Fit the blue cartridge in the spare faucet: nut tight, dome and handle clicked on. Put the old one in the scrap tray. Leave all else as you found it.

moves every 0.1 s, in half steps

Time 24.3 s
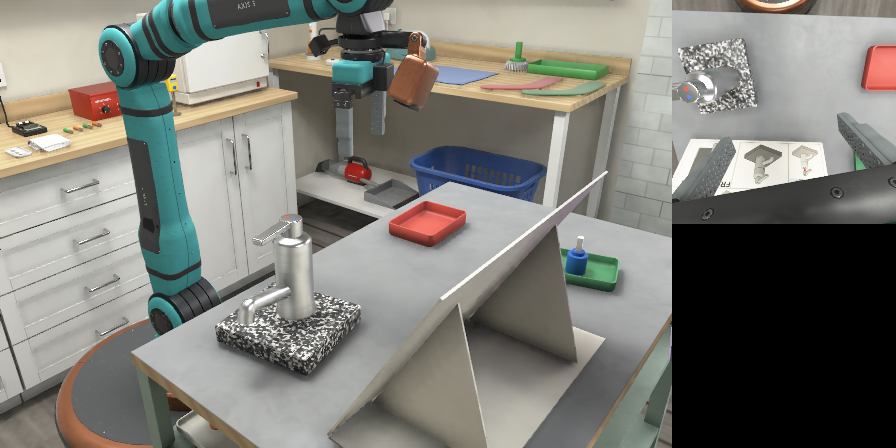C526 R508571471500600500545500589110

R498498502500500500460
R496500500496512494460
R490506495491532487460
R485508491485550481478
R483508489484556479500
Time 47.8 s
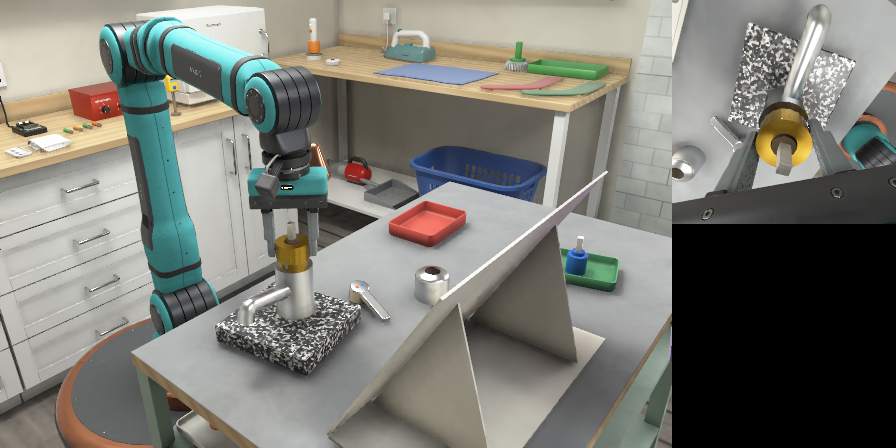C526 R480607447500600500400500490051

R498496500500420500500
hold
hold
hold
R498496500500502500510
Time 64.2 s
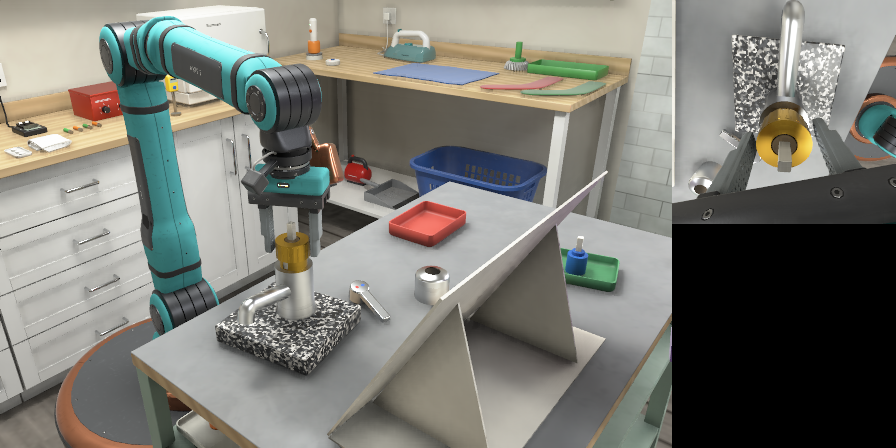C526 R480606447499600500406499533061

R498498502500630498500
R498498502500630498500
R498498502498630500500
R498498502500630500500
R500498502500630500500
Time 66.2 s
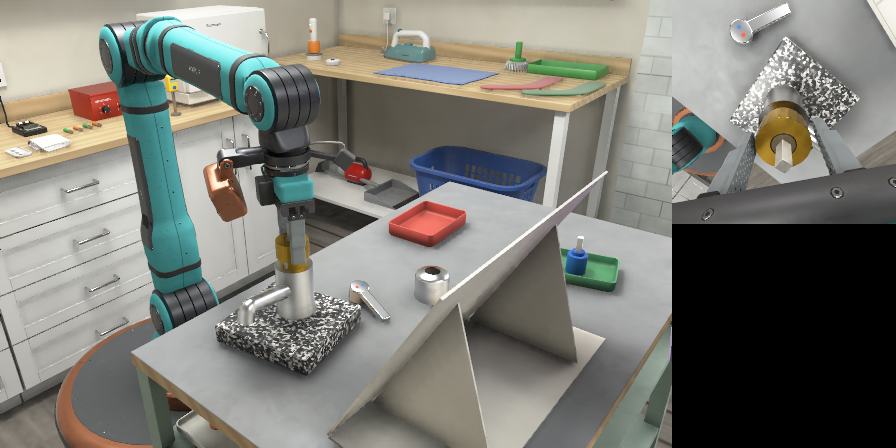C526 R480606447500600500522500402061

R498498502500630500500
R498498502500630500500
R500498502500622500500
R500498502502584500500
hold
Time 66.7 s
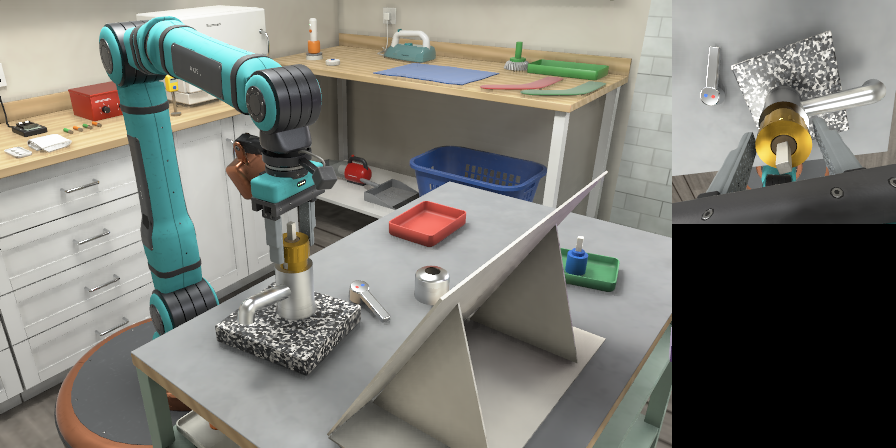C526 R480606447500600500439500421061

hold
hold
hold
R498498502498498500460
R498498502498490500460
R498498502500454500460
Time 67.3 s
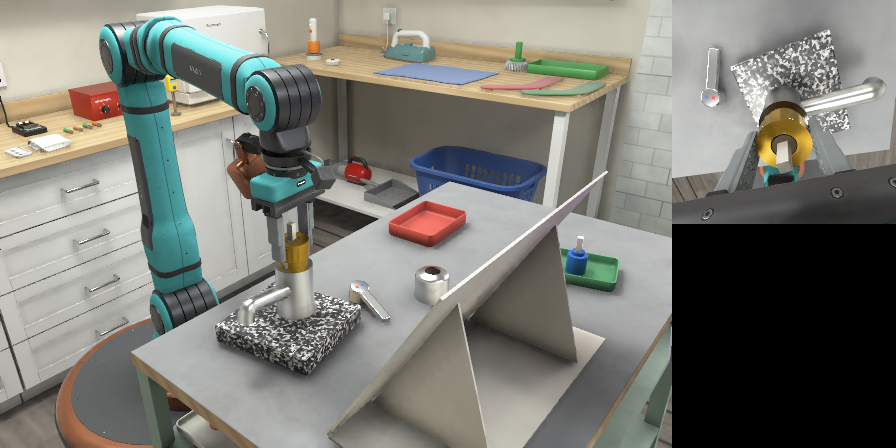C526 R480606447500600500439500420051

R498498502500414500490
R498498502500388500490
R498496502500380500490
R498496502500378500500
R498496502500378500500
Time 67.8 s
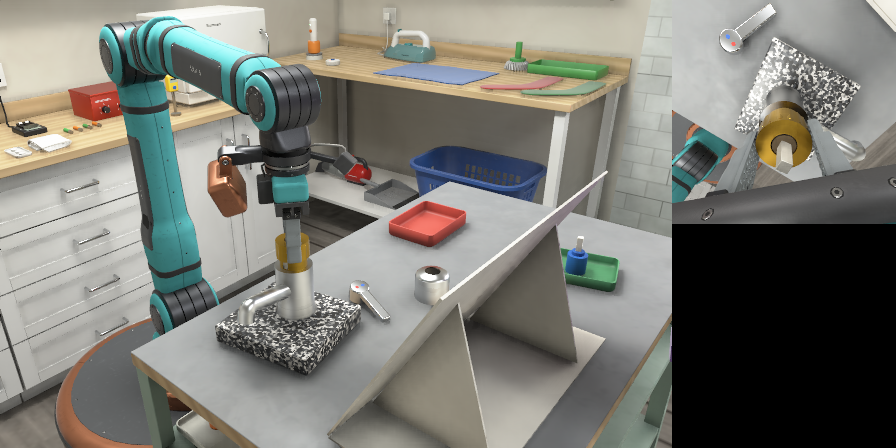C526 R480606447500600500525500403051

R498496502500380500500
R498496502500380500500
R498496502500380500500
R498496502500380500500
R498496502500380500500
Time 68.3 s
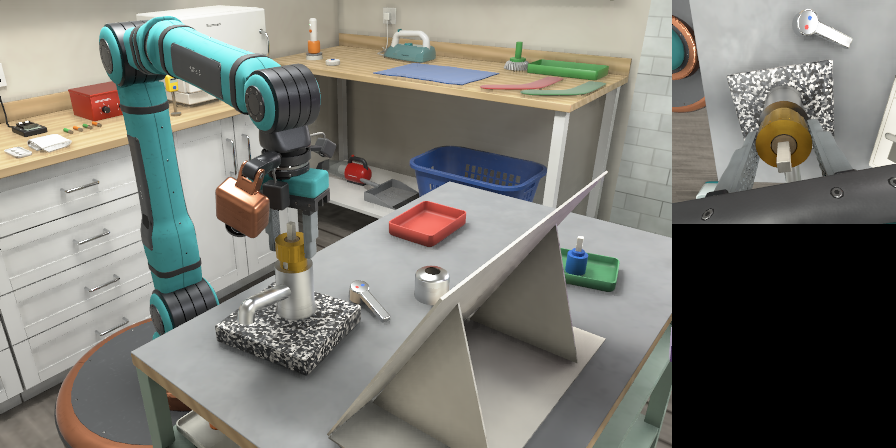C526 R480606447500600500594500465051

R498496500500380500500
R498494500500380500500
R498494500500380500500
R498494502500380500500
R498494502500378500500
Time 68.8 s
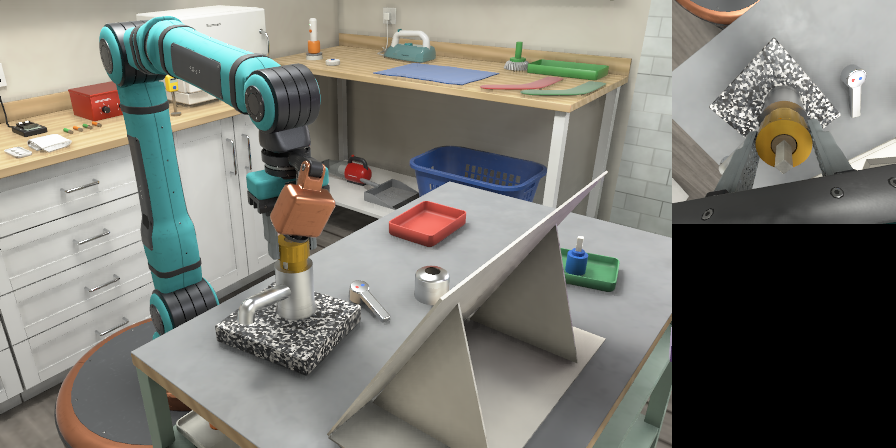C526 R480606447500600500583500556051

R498494502500378500500
R498494502500380500500
R498494502500380500500
R498494502500380500500
R498494500500380500500
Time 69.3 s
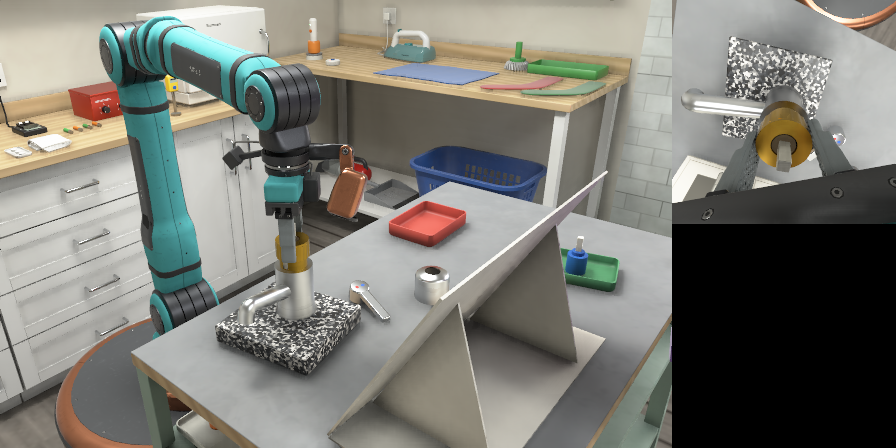C526 R480606447500600500501500600051

R498494500500380500500
R498492502500380500500
R498492502500386500500
R500496502500422500500
R500498500500462500500
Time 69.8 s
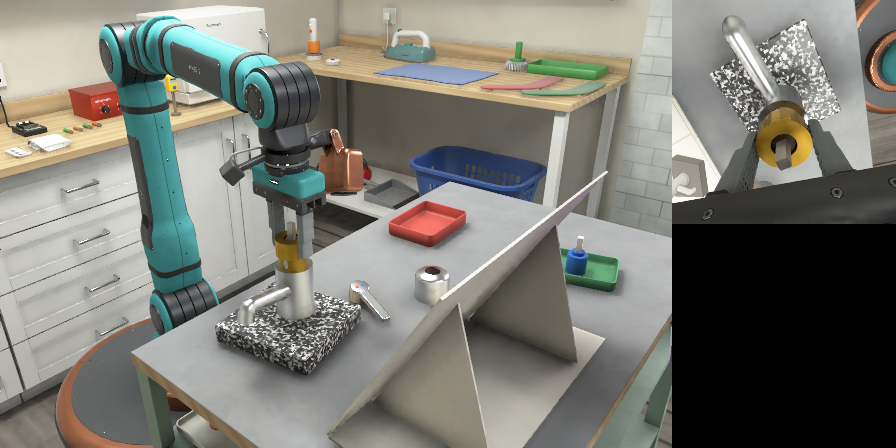C526 R480605447500600500428500569051

hold
hold
hold
R498470502
R498440502
R498406502
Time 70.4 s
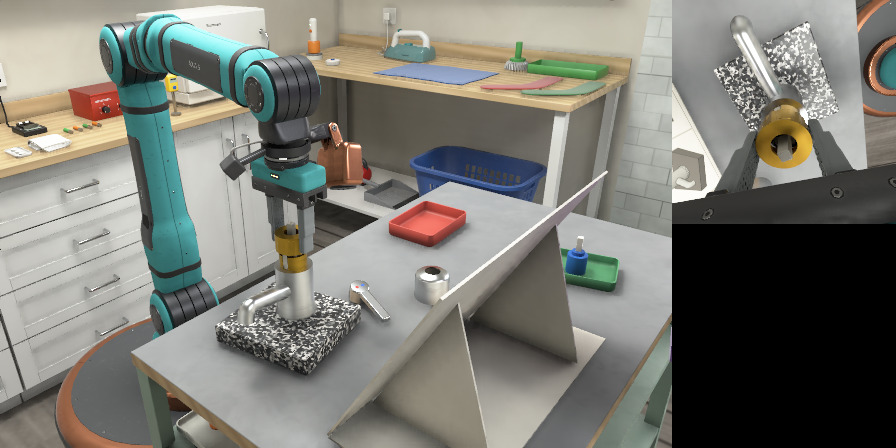C526 R481603447500600500427500568051

R500394504500504500500
R501410512500514500500
R504444524500524500500
R509496543500532500500
R512540555500538500500
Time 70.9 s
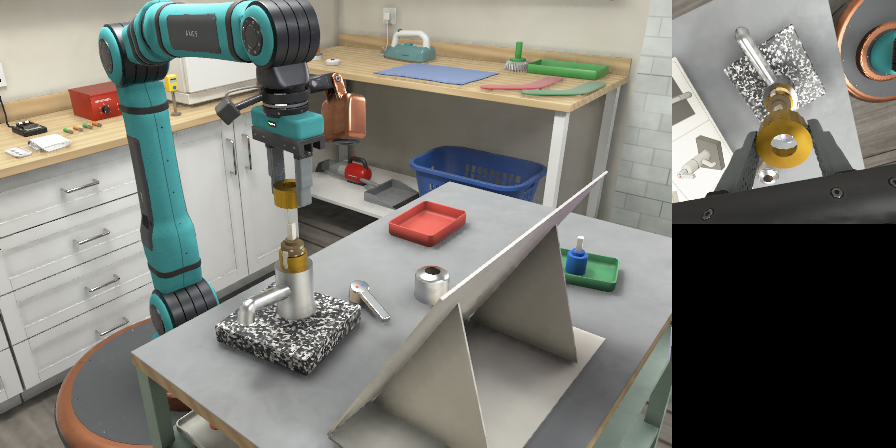C526 R481585449500600500434500575051

R515572565500540500500
R516584570500542500500
R516588572500542498500
R516592572500542498500
R516594572500540498500
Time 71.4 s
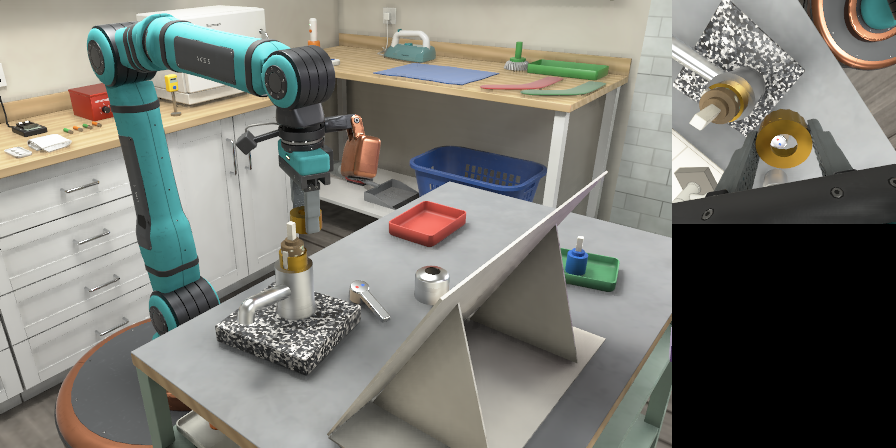C526 R485602464500600500462500592051

R516594570500538498500
R517596566500536498500
R513598559500532498500
R511602543500524500500
R506596527500516500500
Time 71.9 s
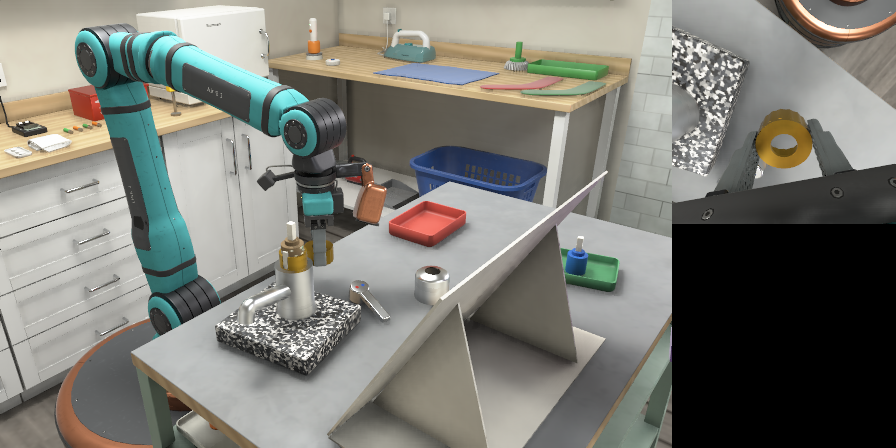C526 R489628479500600499491501600051

R501574512
R498546506
R498518502
hold
hold
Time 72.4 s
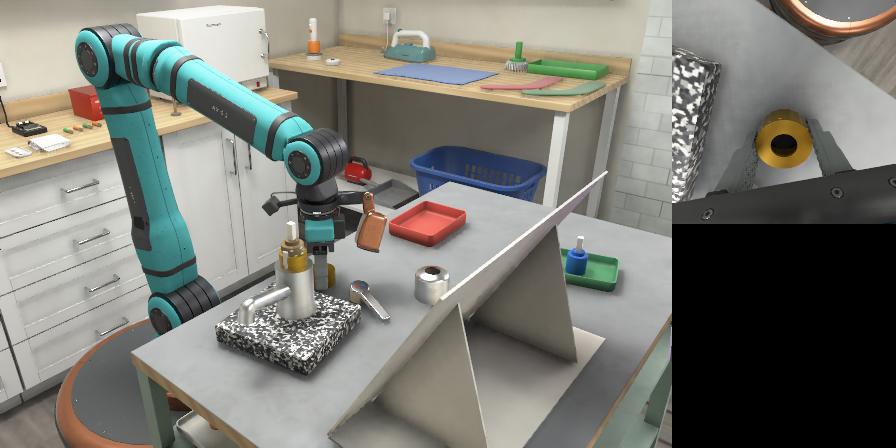C526 R489639481500600500494500600051

R498500502500500500521
R498498502
hold
hold
hold
hold
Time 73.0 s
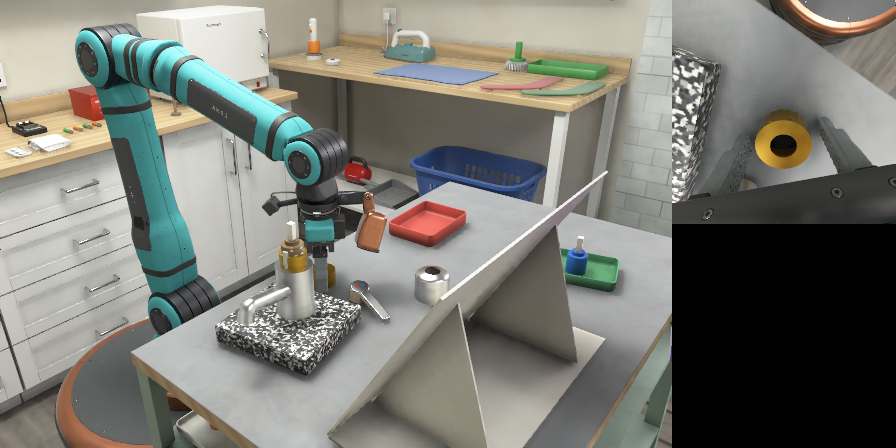C526 R489639481500600500494500600072

R498474500
R494448500500502496500
R478424494501510486500
R459414489500520474500
R445412480499528462500
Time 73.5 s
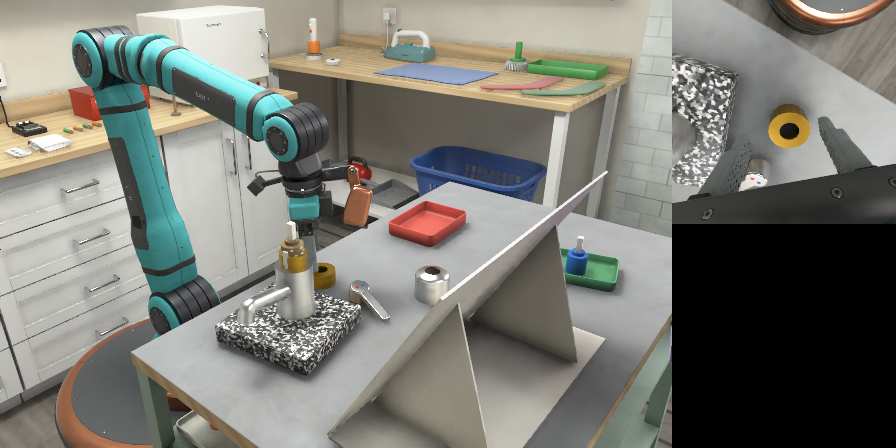C526 R485625479510599500502500600072

R444416469496532456500
R449420458494534453500
R458420448490534455500
R469418441488536455500
R477418434486536455500
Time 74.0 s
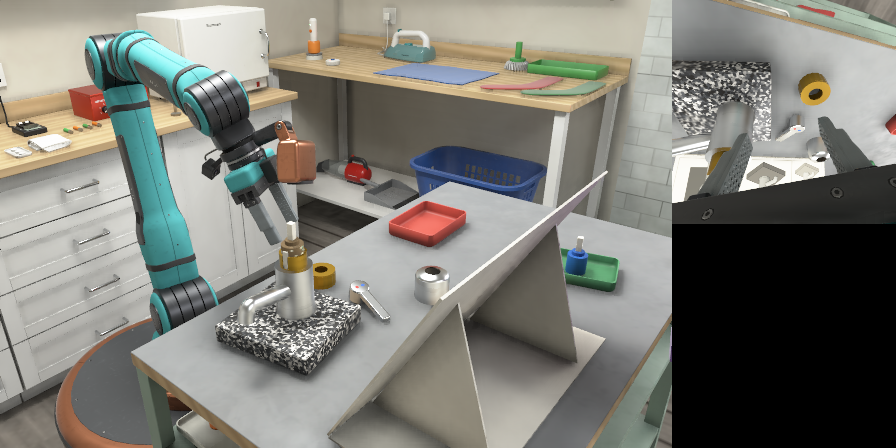C526 R475607469544589487529500596072

R486416425484536455500
R493418417479534456500
R498426422479530462500
R499440434482526470500
R501464458489516481500
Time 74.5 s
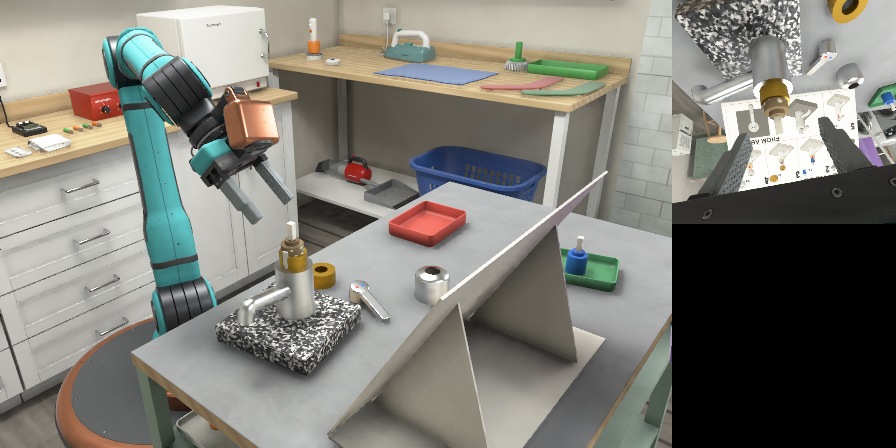C526 R474590452562570464551500586072

R502484480495508492500
hold
hold
R498498502
R500500500500500500462
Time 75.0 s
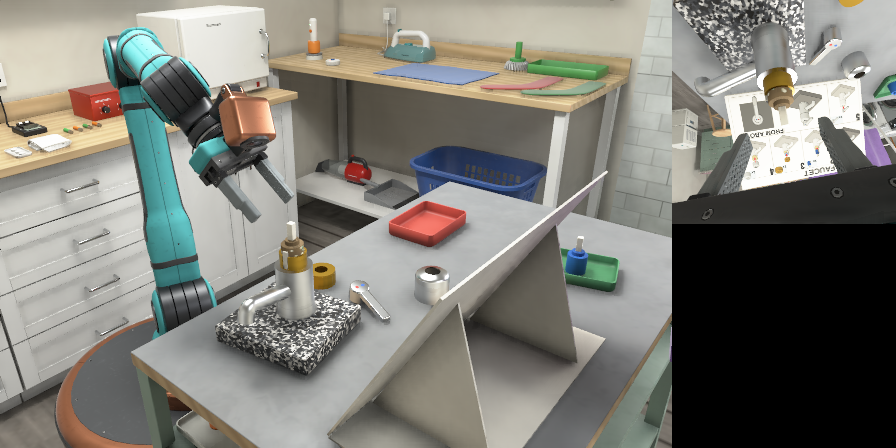C526 R474589451563568461553500585071

R510510495
R521522486
R530534480
R534536479
R528532482
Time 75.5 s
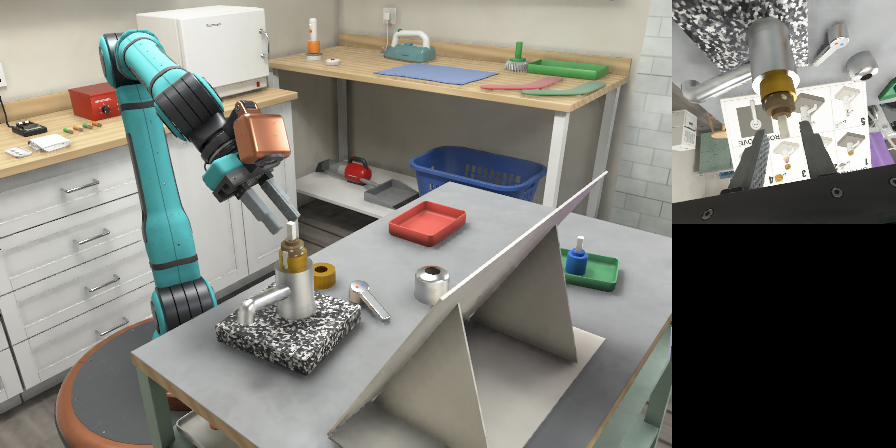C526 R479595448562568462553500585034

R521520488
R508510495
R502502498498500500500
hold
hold
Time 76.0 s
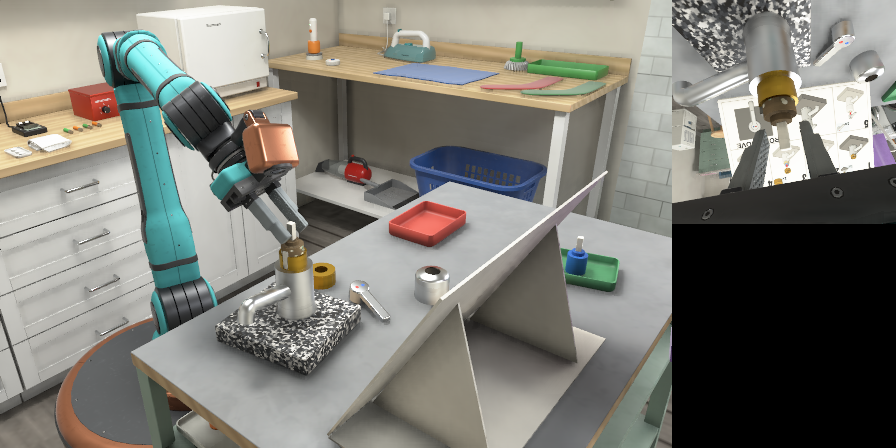C526 R482598446562568461553500585034

hold
R498498502500500500466
hold
hold
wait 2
R498492500
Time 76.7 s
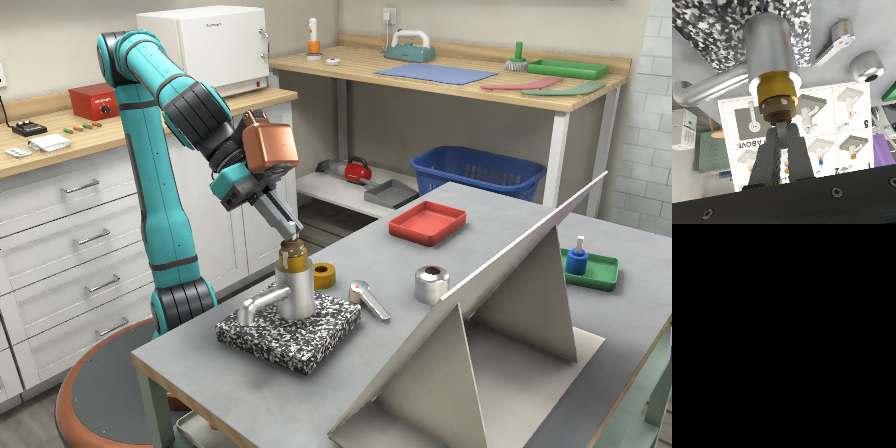C526 R482598446562568461553500585009

R498484500
R498474500
R498468502
R498462502
R498462502
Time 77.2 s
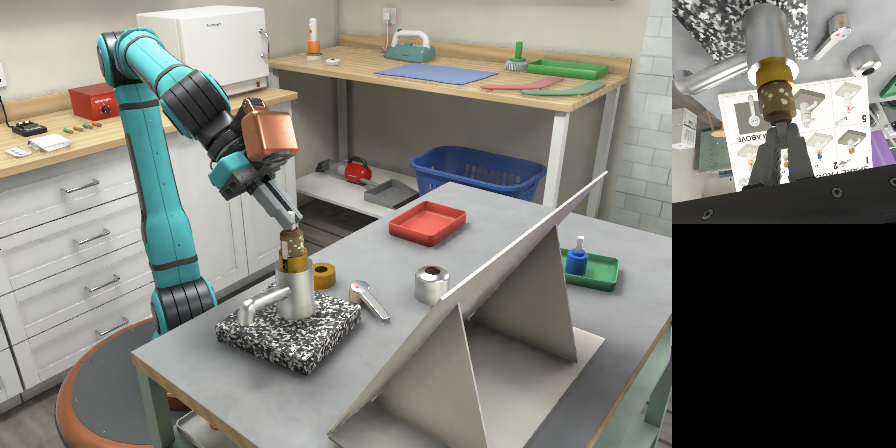C526 R482593446562568461553500585009

R498470500
hold
hold
hold
R512488521500496498500
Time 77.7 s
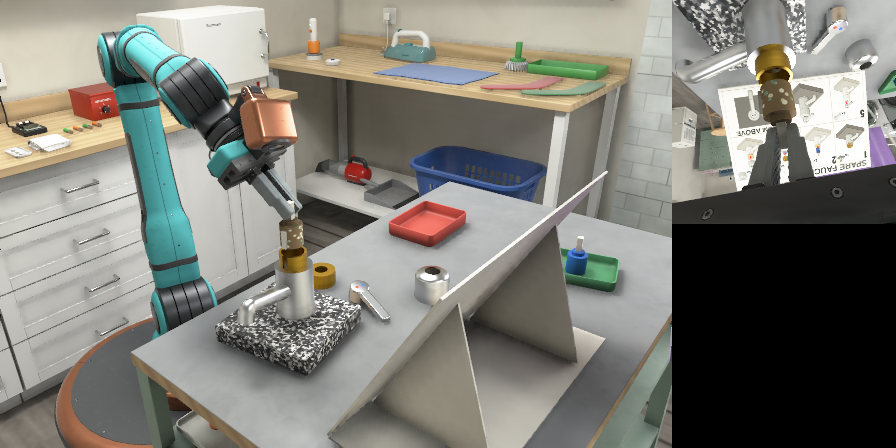C526 R482589446562568461553500585009

R529480542500490498500
R549484570500486500500
R563498585500484500500
R571512596500484500500
R572520600502484498500
